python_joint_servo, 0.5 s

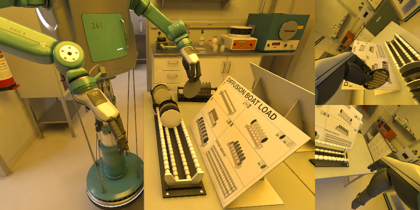R joints 84 55 -113 106 36 -48 79, 487 -274 212, 0 0 -100, 100 0 0, 96, tips 15 -12 123, 21 106 124, 4 106 125. L joints 38 40 -51 116 24 -73 32, 473 163 251, 14 11 -98, -91 40 -9, 0, tips 15 -41 124, 22 -52 125, 4 -52 125. Torso joints 520. Base. Camera 818 -456 517, -57 65 -50, 75 66 1
right.servo_j([1.474, 0.968, -1.979, 1.855, 0.629, -0.841, 1.372])
right.gripper.move(0.096)
right.move_thumb(0.015, -0.012, 0.123)
right.move_index(0.021, 0.106, 0.124)
right.move_middle(0.004, 0.106, 0.125)
left.servo_j([0.660, 0.692, -0.895, 2.020, 0.425, -1.277, 0.552])
left.gripper.move(0.000)
left.move_thumb(0.015, -0.041, 0.124)
left.move_index(0.022, -0.052, 0.125)
left.move_middle(0.004, -0.052, 0.125)
torso.move(0.520)
base.move(0.000, 0.000, 0.000)

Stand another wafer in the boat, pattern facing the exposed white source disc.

right.servo_j([1.474, 0.969, -1.979, 1.856, 0.629, -0.841, 1.372])
left.servo_j([0.719, 0.514, -1.054, 1.921, 0.466, -1.158, 0.363])
left.move_thumb(0.015, -0.049, 0.122)
left.move_index(0.021, -0.047, 0.123)
left.move_middle(0.005, -0.048, 0.123)
